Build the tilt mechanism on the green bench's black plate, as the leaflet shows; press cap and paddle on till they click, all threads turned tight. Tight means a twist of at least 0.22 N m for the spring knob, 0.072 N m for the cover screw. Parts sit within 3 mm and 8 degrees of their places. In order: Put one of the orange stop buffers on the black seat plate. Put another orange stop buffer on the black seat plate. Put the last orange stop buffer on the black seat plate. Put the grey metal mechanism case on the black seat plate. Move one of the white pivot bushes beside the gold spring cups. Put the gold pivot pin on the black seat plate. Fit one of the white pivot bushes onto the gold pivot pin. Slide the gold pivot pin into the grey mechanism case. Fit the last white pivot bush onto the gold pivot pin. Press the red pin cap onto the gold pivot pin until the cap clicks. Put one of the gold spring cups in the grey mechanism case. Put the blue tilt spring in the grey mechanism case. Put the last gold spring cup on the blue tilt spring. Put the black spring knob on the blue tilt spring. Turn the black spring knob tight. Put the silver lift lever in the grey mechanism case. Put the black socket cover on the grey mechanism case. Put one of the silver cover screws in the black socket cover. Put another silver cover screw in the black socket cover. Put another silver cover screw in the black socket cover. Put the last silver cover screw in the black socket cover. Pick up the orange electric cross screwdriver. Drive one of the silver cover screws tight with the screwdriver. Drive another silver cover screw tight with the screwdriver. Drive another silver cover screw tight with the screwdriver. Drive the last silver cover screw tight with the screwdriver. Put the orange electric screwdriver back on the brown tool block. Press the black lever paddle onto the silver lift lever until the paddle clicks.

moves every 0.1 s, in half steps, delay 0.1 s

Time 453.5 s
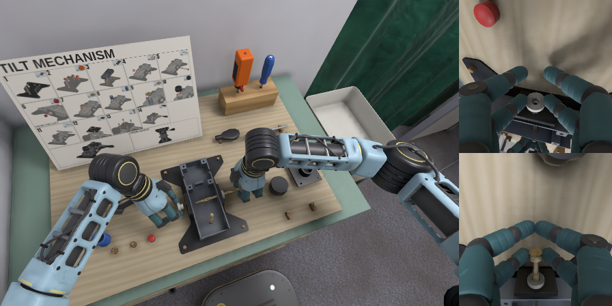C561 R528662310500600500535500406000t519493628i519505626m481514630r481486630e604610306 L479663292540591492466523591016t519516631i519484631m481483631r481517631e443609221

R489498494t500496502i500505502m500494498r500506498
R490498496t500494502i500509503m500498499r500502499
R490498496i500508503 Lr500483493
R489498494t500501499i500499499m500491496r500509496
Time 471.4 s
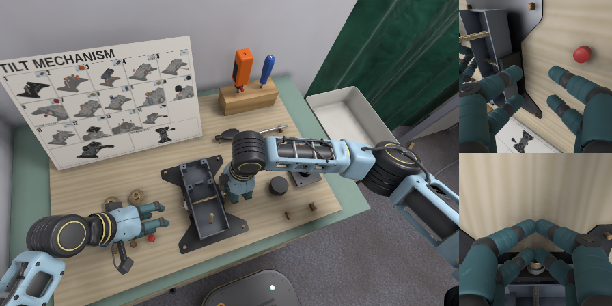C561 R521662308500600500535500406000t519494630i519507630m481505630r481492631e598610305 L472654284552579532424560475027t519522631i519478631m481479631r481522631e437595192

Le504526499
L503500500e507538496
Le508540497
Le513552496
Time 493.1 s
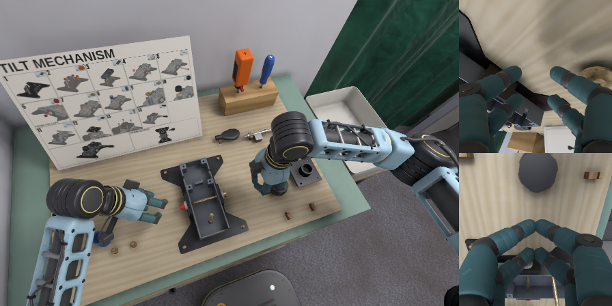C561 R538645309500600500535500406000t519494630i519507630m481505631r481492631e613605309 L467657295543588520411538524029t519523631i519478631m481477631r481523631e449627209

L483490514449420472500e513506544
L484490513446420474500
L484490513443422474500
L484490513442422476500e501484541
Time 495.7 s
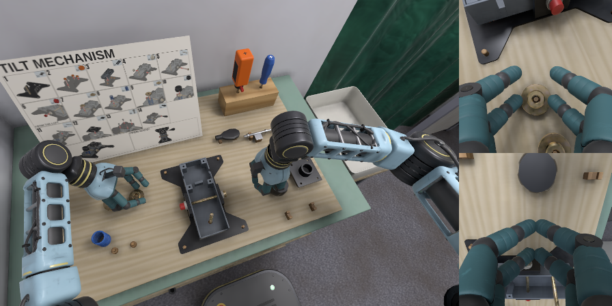C561 R538645309500600500535500406000t519494630i519507630m481505630r481492631e613605309 L457661302562578500500500400029t519523631i519478631m481477631r481523631e451619231

hold
Rm500496499 Lt500495500i500505500m500505500r500495500
hold
Lt500495500i500505500m500505500r500495500
Lt500496500i500504500m500505500r500495500
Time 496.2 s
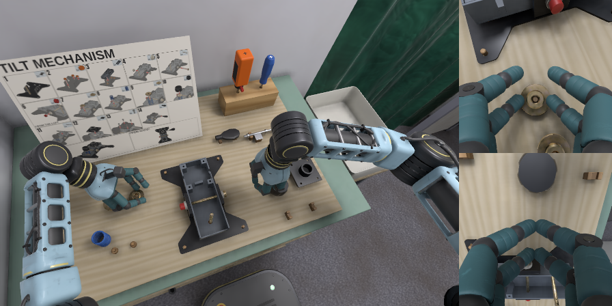C561 R538645309500600500535500406000t519494630i519507630m481505631r481492631e613605309 L457661302563578500500500400020t519518631i519482631m481481631r481519631e451619231

Lt500497499i500505498m500505498r500495498
Lt500495498i500509497m500510497r500490497
L501494499t500495498i500509496m500511496r500489496
L501476499
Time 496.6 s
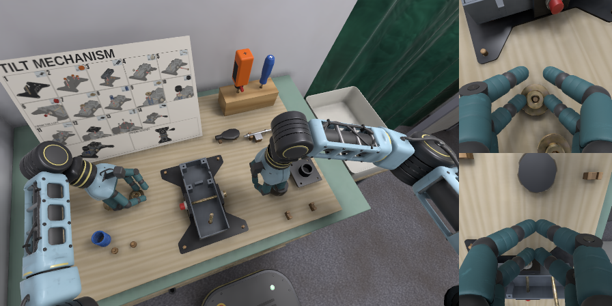C561 R538645309500600500535500406000t519494630i519507630m481505631r481492631e613605309 L457661302563578500500500400009t519514630i519488629m481482631r481518631e451619231

L503460497
L503464497i500501500
L503478497
hold
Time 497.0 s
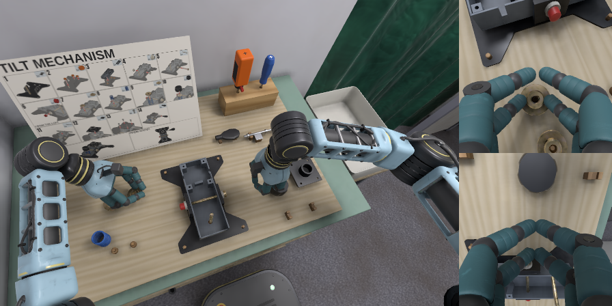C561 R538645309500600500535500406000t519494630i519507630m481505631r481492631e613605309 L457656302562578500501500400002t519511629i519493627m481482631r481518631e450618231

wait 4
L504498499
hold
hold
Rm500497498
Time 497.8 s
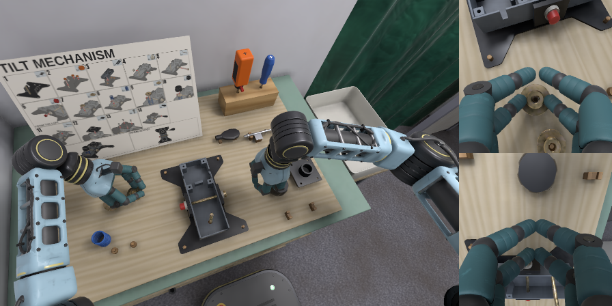C561 R538645309500600500535500406000t519494630i519507630m481505630r481492631e613605309 L457655302563578500500500400002t519511629i519493628m481482631r481518631e450618231

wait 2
L527486490500498500500
L557472480500494500500
L589456470500492500500
L610446463499490501500
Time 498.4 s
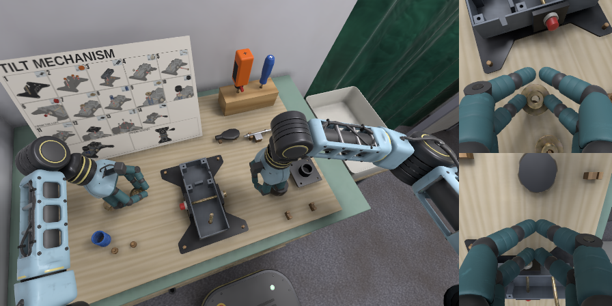C561 R538645309500600500535500406000t519494630i519507630m481505630r481492631e613605309 L462653301562578502503500400002t519511629i519493628m481482631r481518631e449620225

L623440459500490500500
L627438458499488499500e494512463
L629438459499488499500
Ri500497499 L629438459499488499500
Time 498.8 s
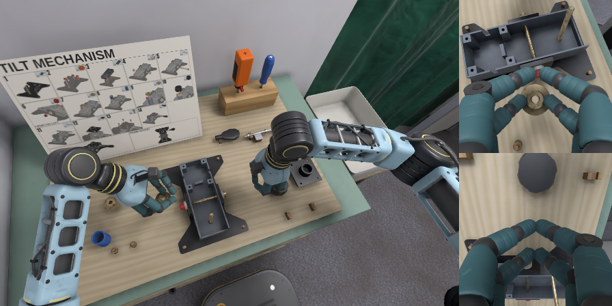C561 R538645309500600500535500406000t519494630i519507630m481505630r481492631e613605309 L483643295561579506509500400002t519511629i519493628m481482631r481518631e448623218

L627442458500488497500
L617450462499490496500
L585484472499492496500
L551516483
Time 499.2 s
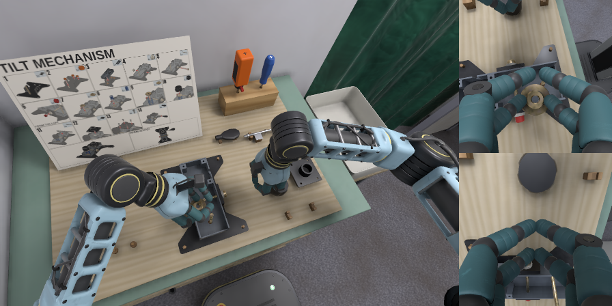C561 R538645309500600500535500406000t519494630i519507630m481505630r481492631e613605309 L504634288560579510516500401002t519511629i519493628m481482631r481518631e449625218

Rm500496499 L523528492
hold
hold
hold
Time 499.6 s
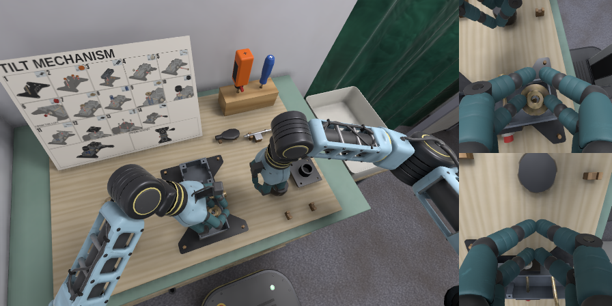C561 R538645309500600500535500406000t519494630i519507630m481505631r481492631e613605309 L508637287561578510518499402002t519511629i519493628m481482631r481518631e450626216

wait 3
L499500499
hold
hold
L501498499
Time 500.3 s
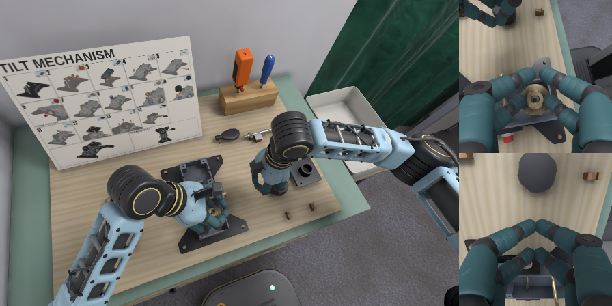C561 R538645309500600500535500406000t519494630i519507630m481505631r481492631e613605309 L508637287561578510518499402002t519511629i519493628m481482631r481518631e450626216

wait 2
L500504500
L500510500
L500516500
L501516499
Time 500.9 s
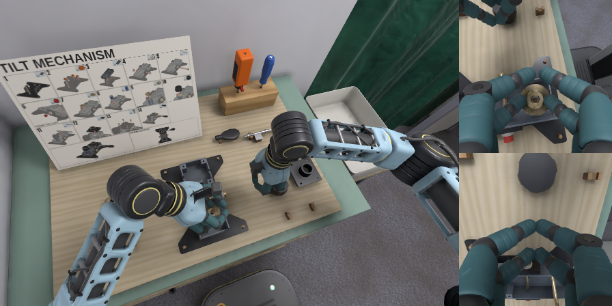C561 R538645309500600500535500406000t519494630i519507630m481505631r481492631e613605309 L508639287561578510518499402002t519511629i519493628m481482631r481518631e450627216

L501518499
Rm500497498 L501522499
L501534499
L501548499
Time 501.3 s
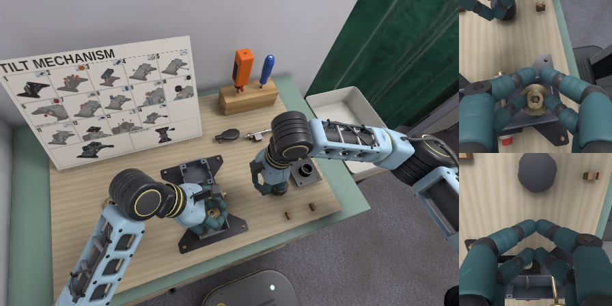C561 R538645309500600500535500406000t519494630i519507630m481505630r481492631e613605309 L508642287561578510518499402002t519511629i519493628m481482631r481518631e451628214

Ri500496498 L501558499
Ri500496499 L501562499
L501562499
L501556499
